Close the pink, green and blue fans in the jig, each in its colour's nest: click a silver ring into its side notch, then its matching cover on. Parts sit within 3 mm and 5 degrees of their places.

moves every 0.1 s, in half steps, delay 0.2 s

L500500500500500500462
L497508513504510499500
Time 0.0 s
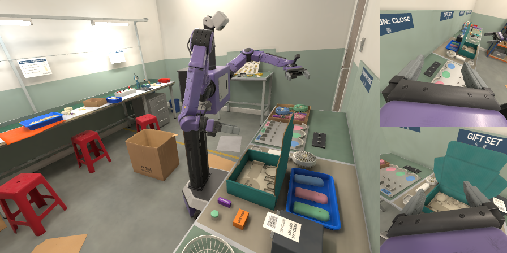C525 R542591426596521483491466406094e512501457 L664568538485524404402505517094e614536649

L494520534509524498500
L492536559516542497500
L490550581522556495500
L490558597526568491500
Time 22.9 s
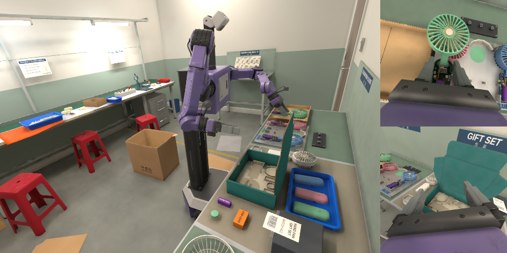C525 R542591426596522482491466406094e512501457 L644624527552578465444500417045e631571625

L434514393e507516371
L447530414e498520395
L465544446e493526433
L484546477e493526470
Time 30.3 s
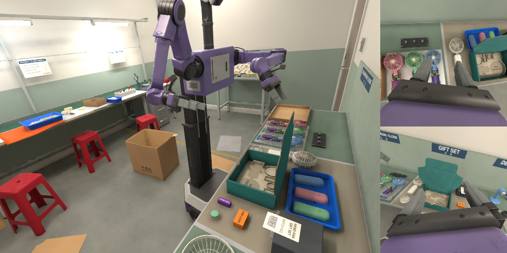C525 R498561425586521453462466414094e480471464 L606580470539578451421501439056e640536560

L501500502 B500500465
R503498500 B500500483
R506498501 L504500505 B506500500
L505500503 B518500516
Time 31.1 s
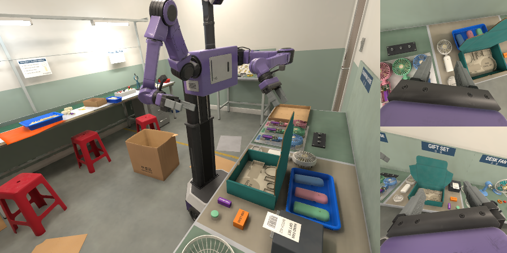C525 R500560418584521450458466416094e485471456 L609580459537578449419501442056e648535547

B553502542
L496496508 B543502536
B529501522
B512500509
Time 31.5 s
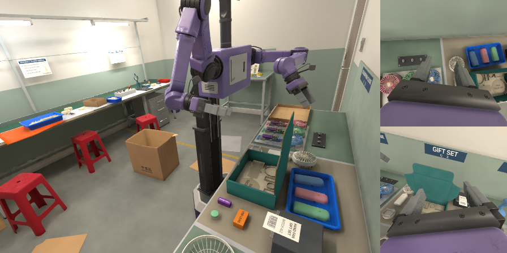C525 R535561399589522461469466411094e513471437 L638581454542578454426500432056e663535547

R488498505 L490496501
L488494502
hold
hold
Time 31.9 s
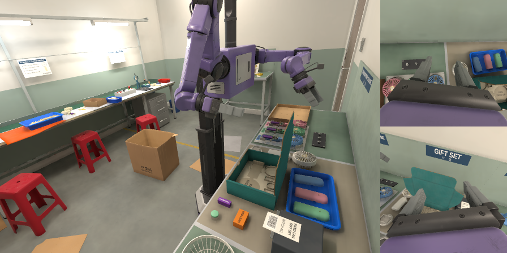C525 R538560398590521462470466411094e516471435 L640580454543578455427501431056e665535547

hold
hold
hold
hold
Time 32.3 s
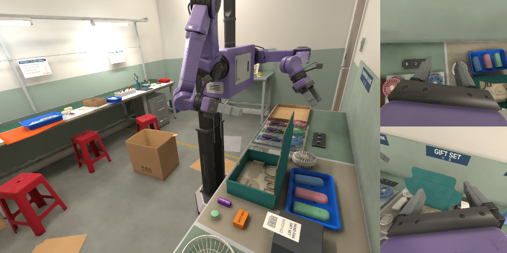C525 R539560398590522462470466411094e516471435 L641581454543578455427501431056e665535547

hold
hold
hold
L512514511504486505466
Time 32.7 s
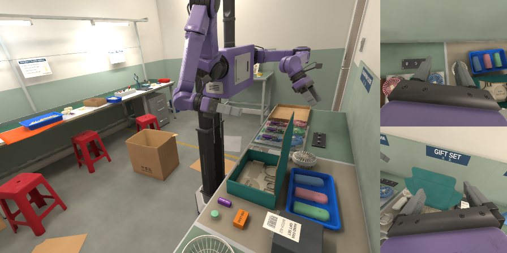C525 R538560398590521462470466411094e516471435 L640580454543578455427501431056e665535547

L521528522508470509500
L534548534512452514500e497502490
L543558542513440518500e497504490
L547566547511434522500e499510498
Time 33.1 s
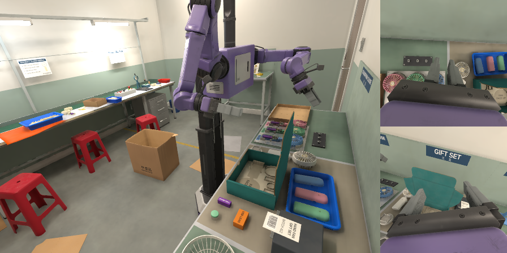C525 R538560398590521462470466411094e516471435 L643584457546581464438500421022e665535546

L548568548511430525500e499510498
L547568550509430526500e500514503
L544570549506428526500e501520507
L544568547502428527500e503524516
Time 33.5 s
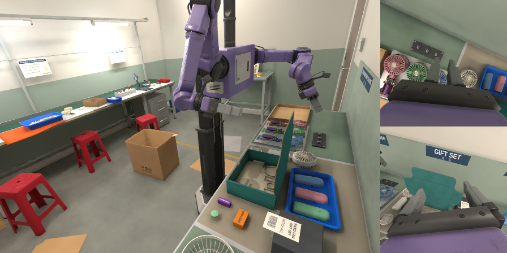C525 R538560398590521462470466411094e516471435 L652596465543590489475500403022e665537546

L543566545499428527500e505522525
L543568545496430527500e506526532
L543566542493430526500e505528535
L542568541489430525500e505530540
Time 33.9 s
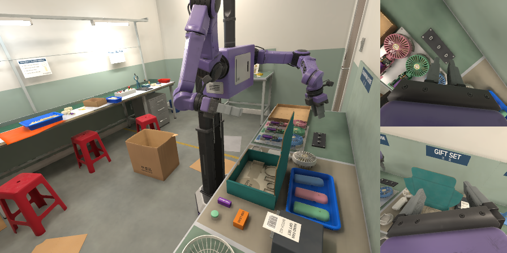C525 R538560398590521462470466411094e516471435 L660608472529596505518500402022e666541549

L542566538488430523500e503530541
L542566538485430523500e503530547
L542564535484432521500e501530551
L536560530483436517500e499532545
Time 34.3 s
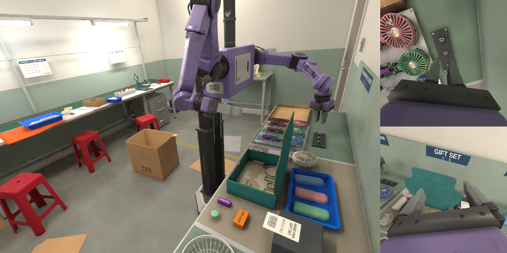C525 R538560398590521462470466411094e516471435 L667620479511599508557500418022e666546556

L530554524485444513500
L521554516488462507500
L513554510
L507540505
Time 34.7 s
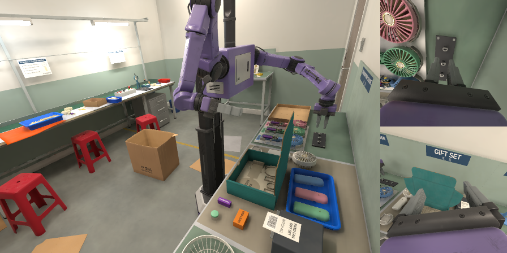C525 R538560398590521462470466411094e516471435 L673630484501600501582500443022e666551563

L501520502
hold
hold
hold
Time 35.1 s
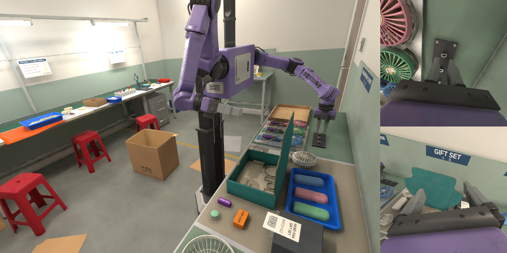C525 R538560398590521462470466411094e516471435 L674635484500600500583500444022e666553564

L500516500500502500500
L499532498
L499538498501502502500
L499528498
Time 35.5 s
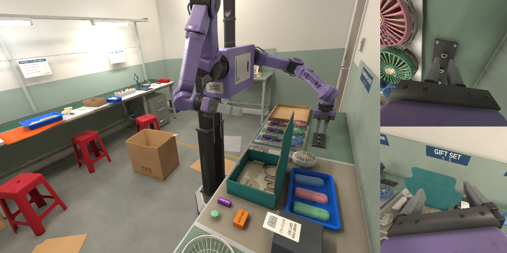C525 R538560398590521462470466411094e516471435 L674638484500600500583500444022e665554563

hold
L498506501
hold
hold
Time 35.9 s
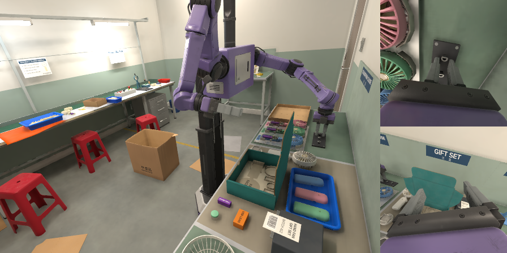C525 R538560398590521462470466411094e516471435 L673641484500600500582500443022e665555562

L500500500500500500478
hold
hold
hold
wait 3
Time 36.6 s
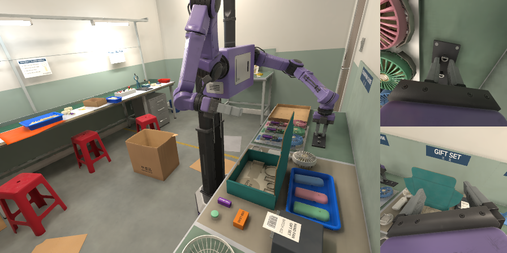C525 R538560398590521462470466411094e516471435 L673641484500600500582500443014e665555562

hold
L500486500e501500507
L500460500e505488512
L489436509e509478526
L471422524
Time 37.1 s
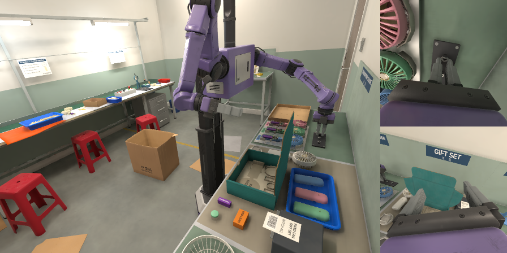C525 R538560398590521462470466411094e516471435 L673639484500600500582500443014e665555562

L446434548
L423458567
L408484580e499486577
L400498586e493494576
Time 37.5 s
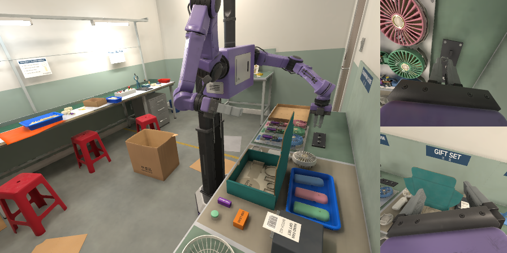C525 R538560398590521462470466411094e516471435 L666627491500600499582499443014e667549571

L398502587e489498574
L397502589501502502500e486496571
L400510583e484502562
L409524576
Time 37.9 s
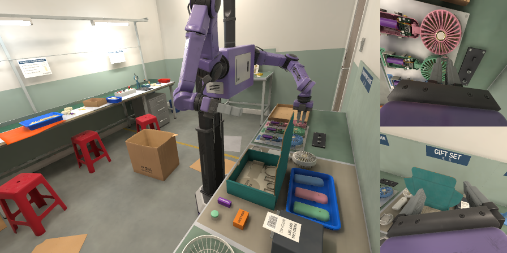C525 R538560398590521462470466411094e516471435 L649627506500600500582500443014e666548585

L429544559
L459556535
L483550514
L495532504
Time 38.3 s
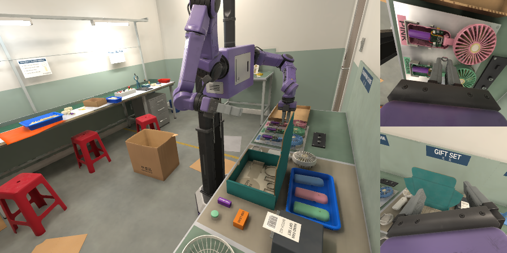C525 R538560398590521462470466411094e516471435 L636633517500600500582500443014e664550591

hold
hold
hold
L500508503
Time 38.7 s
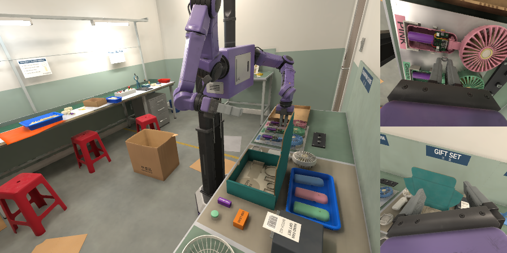C525 R538560398590521462470466411094e516471435 L636637517500600500582500443014e663552591

L500514503
L501516504
L504512507
L505506509
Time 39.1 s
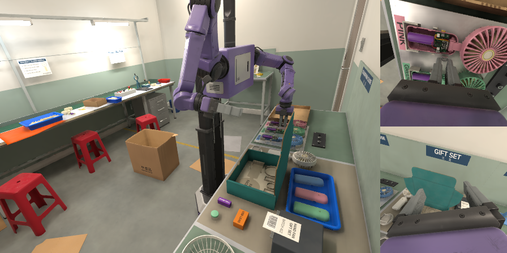C525 R538560398590521462470466411094e516471435 L636639518499600500582501443014e663552590

L506504510
L505504506
L503508503
hold
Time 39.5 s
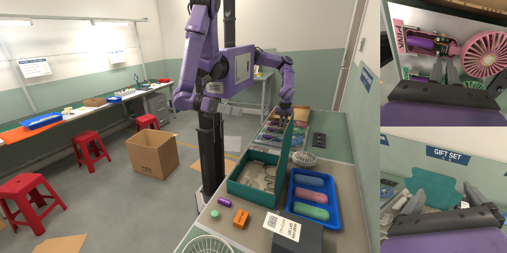C525 R538560398590521462470466411094e516471435 L637640519499600500582500443014e663552592

hold
L500504500
hold
hold
L500500500
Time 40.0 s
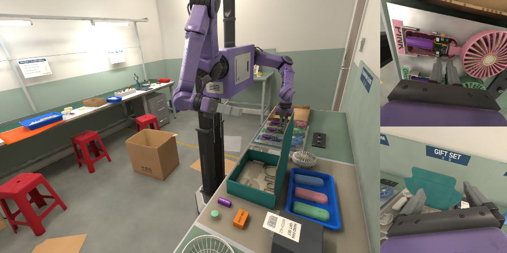C525 R538560398590521462470466411094e516471435 L637640519500600500582500443014e663552592

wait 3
L500500500500500500510
L500500500500500500508
hold
hold
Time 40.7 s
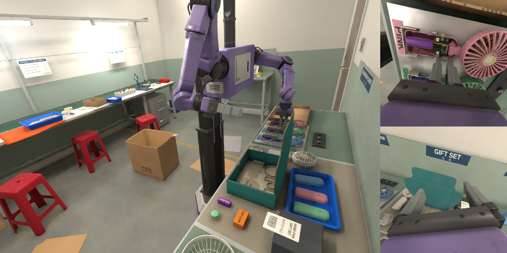C525 R538560398590521462470466411094e516471435 L637640519499600500582501443022e663552592

L500492500
L500470500
L504448492
L511430473
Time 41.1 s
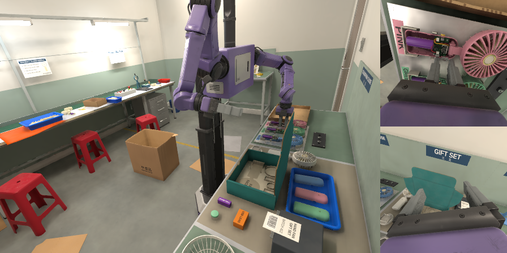C525 R538560398590521462470466411094e516471435 L637639519499600500582501443022e663551592

L523434447
L536458418e520494436
L543484399500502500500e519508417
L547500388e514516405
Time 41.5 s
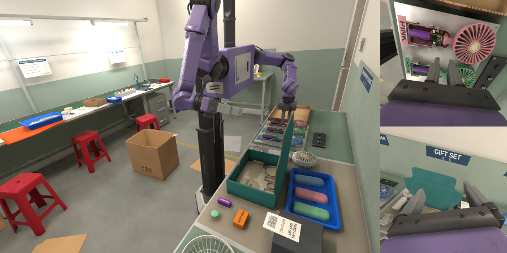C525 R538560398590521462470466411094e516471435 L640628512500600500582500443022e665547587

L550504385e509514401
L550504385e502514399
L549504387e496512402
L549504387499502498500e490512401
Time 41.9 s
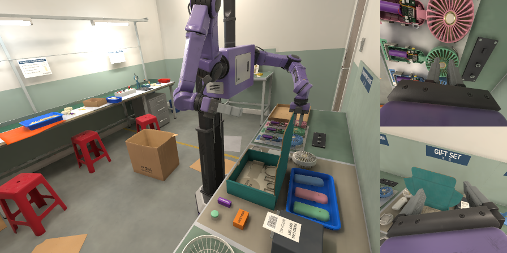C525 R538560398590522462470466411094e516471435 L648628492499600500581501442022e667550570

L547506388e484514399
L547510391e477512404
L541518406e472516414
L530532436e474520438
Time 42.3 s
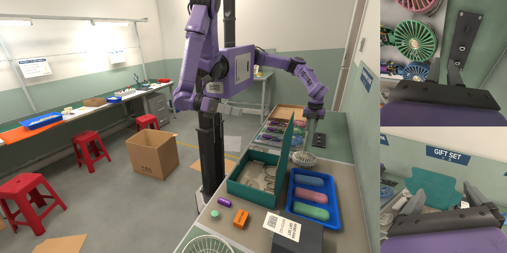C525 R538560398590522462470466411094e516471435 L656629472499600501581501441022e664552552

L516538466
L507530486
L503514497
hold
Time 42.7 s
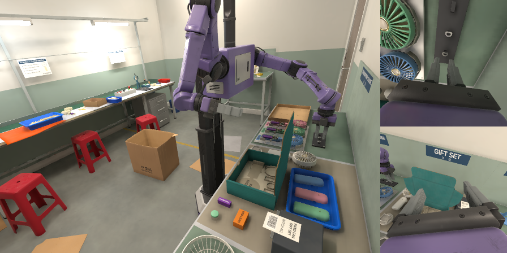C525 R538560398590521462470466411094e516471435 L659635463499600500581501441022e660555543

hold
hold
L501518502500496500500
L501534502500492500500
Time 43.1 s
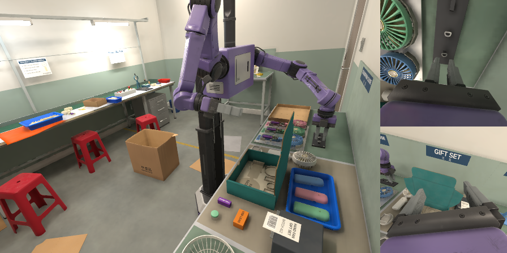C525 R538560398590521462470466411094e516471435 L659635463500600500581500441022e660555544

L500538503500492500500
L498530501
hold
hold
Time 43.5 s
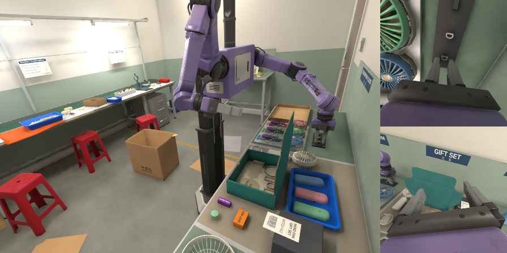C525 R538560398590521462470466411094e516471435 L660641464500600500583500445022e659557543

L500500500
hold
L500500500500498500500
hold
hold
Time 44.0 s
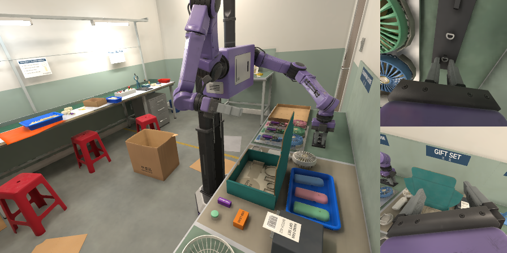C525 R538560398590521462470466411094e516471435 L659641464500600500583500445022e659558543

L500500500500500500478
hold
hold
hold
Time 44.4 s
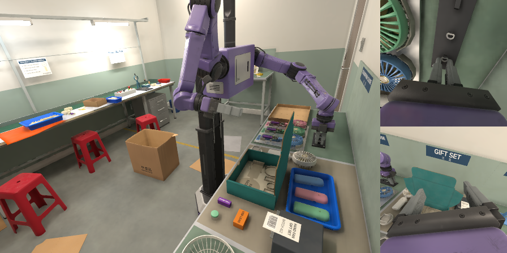C525 R538560398590521462470466411094e516471435 L659641464500600500584500445014e659558542

L500496500
L500474500e505494506
L497448503e513480515
L482426515e523466530
L460422533e527462542
L431444555e525470549
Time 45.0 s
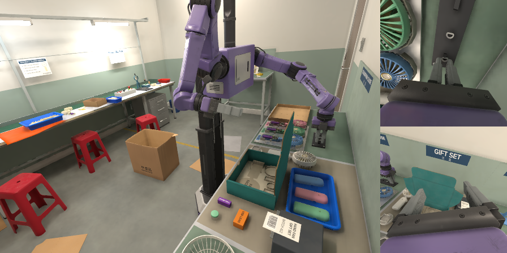C525 R538560398590521462470466411094e516471435 L659636464500600500584500445014e661555545

L413472570e521484556
L400492581e515492555
L396500584e511498551
L393502584e509496545
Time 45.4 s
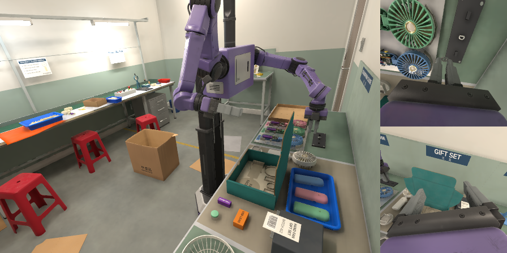C525 R538560398590521462470466411094e516471435 L648627473501600499584499445014e665551554

L396506582e505502537
L404520575e500512528
L417536566e495526522
L443552545
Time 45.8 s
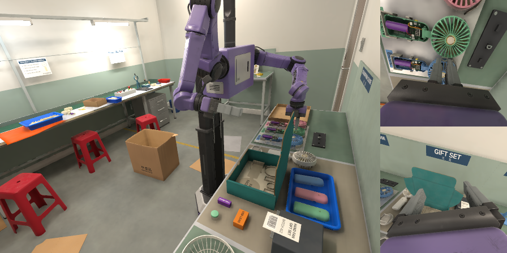C525 R538560398590521462470466411094e516471435 L630627487500600499584499445014e666551561

L471556524
L491542508
hold
hold
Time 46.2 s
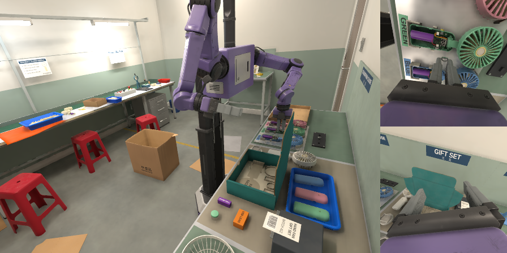C525 R538560398590521462470466411094e516471435 L621636495500600500584500445014e665556562

hold
L500500500
L500502500
L500508500
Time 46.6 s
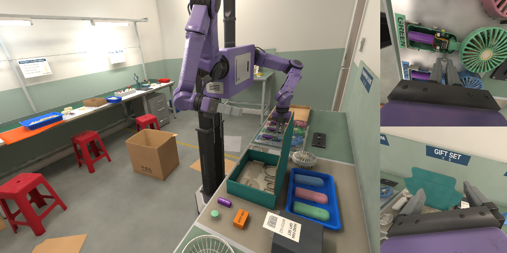C525 R538560398590521462470466411094e516471435 L621637495500600500584500445014e665556562

L500516503500498500500
L501516504
L502512509
L505506509
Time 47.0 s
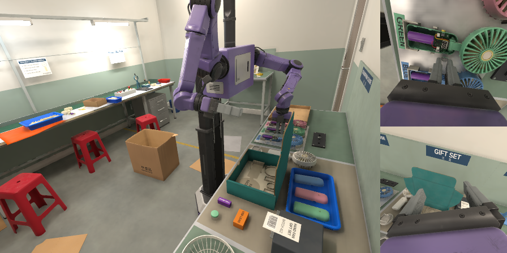C525 R538560398590521462470466411094e516471435 L621639495500600500584500446014e664557562

L506504510
L505504506
L503506503
L501508502
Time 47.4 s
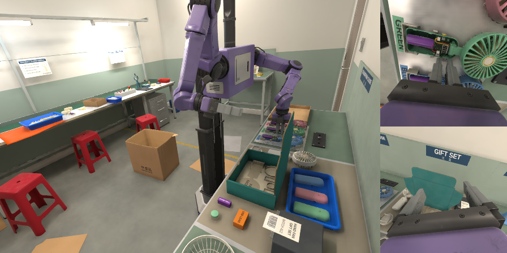C525 R538560398590521462470466411094e516471435 L622640497500600500584500446014e664557564

hold
hold
L500500500
hold
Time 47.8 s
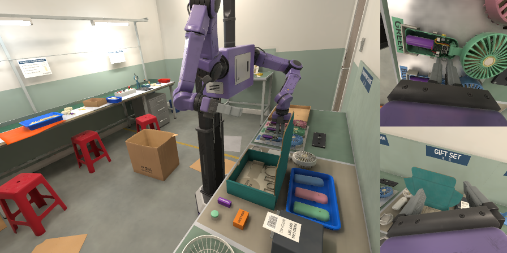C525 R538560398590521462470466411094e516471435 L622640497500600500584500446014e664557563

hold
hold
L500500500500500500510
L500500500500500500508
hold
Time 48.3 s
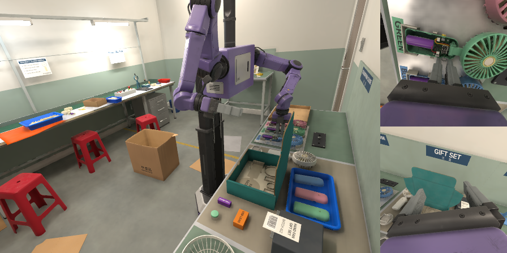C525 R538560398590521462470466411094e516471435 L622640497500600500584500446014e664557563

hold
L500498500
L500482500
L503460500
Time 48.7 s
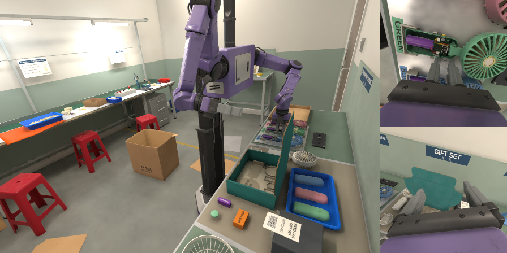C525 R538560398590521462470466411094e516471435 L622640497500600500584500446022e664557563

L518438493e511470509
L537428482
L567444468
L592470454
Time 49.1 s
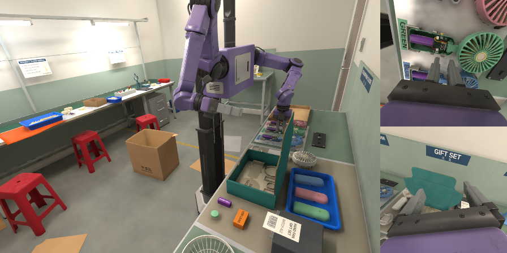C525 R538560398590521462470466411094e516471435 L624632496500600500584500446022e666552565

L607494447e502492493
L612504443500502500500e499500483
L613506445e496506477
L613506445e496504470
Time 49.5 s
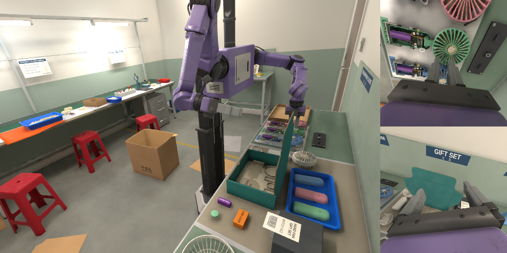C525 R538560398590521462470466411094e516471435 L641628487500600500584500446022e667549563

L610508445e493508464
L603514448e491510458
L579526460e489516462
L550538476e488520473
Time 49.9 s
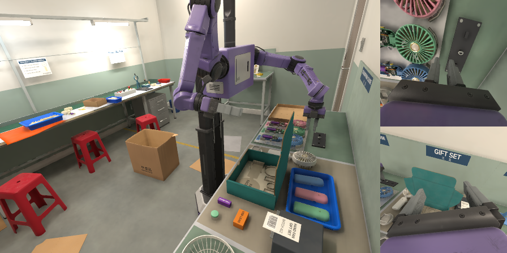C525 R538560398590521462470466411094e516471435 L660629477499600500584501445022e666550557

L522536489
hold
hold
hold
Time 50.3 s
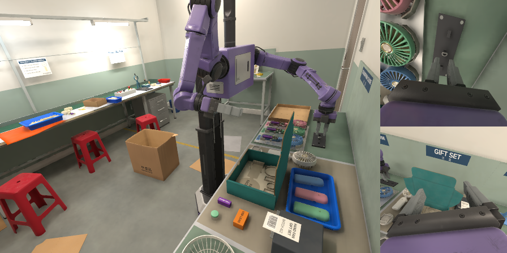C525 R538560398590521462470466411094e516471434 L667635474500600500584500445022e664553553

hold
L501518502
L501534502500498500500
L498538501
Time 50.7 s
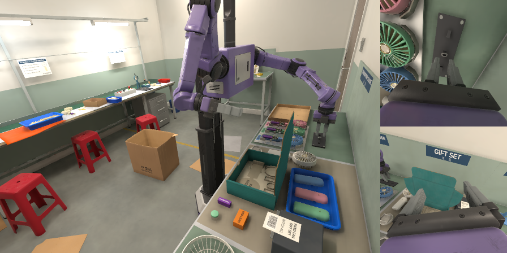C525 R538560398590521462470466411094e516471434 L667636474500600500584500445022e664553553

L500528500
L500516500
hold
hold
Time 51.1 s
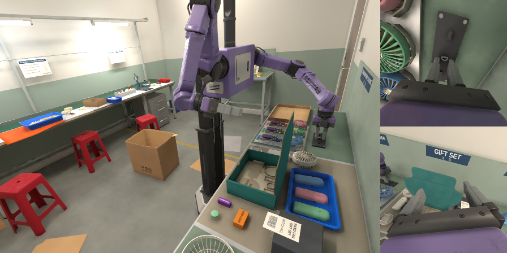C525 R538560398590521462470466411094e516471434 L667641474500600500584500446022e663556552

hold
L500500500500498500478
hold
hold
hold
